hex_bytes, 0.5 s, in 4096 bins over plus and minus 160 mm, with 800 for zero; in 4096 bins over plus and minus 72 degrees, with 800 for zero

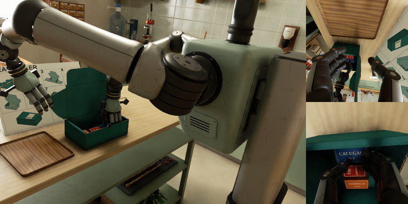R -150 523 999, -8 100 -2, 74 4 -67, 24, tips 0 -22 145, 23 19 145, 0 20 146, -23 21 146. L -394 385 847, 33 90 27, -75 7 66, 55, tips 0 37 145, 23 -35 147, 0 -35 146, -23 -35 147. Base. Camera 1380, 4 35 93, 99 -12 0

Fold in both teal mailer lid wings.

8017FC803800800800C9780080080080080D8138008008008008008007517E88947E27FD80F8F0800800800800800800800800800800800800800800800
